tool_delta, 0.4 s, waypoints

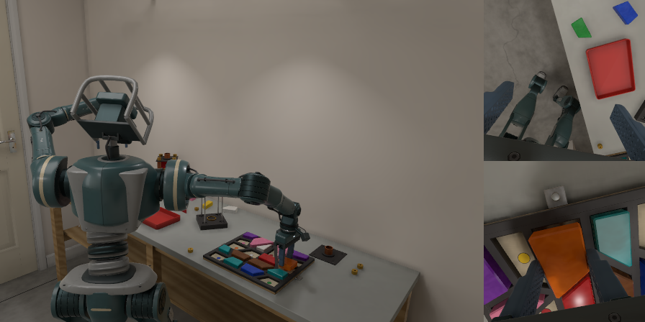R 197 721 1239, -2 100 0, -63 -1 -78, 49. L -581 389 1623, 0 100 0, 93 0 38, 110. Base. Camera 764, 1 26 97, 100 -4 0

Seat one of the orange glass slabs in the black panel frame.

R501499505500500500490 L500500500 B500500500
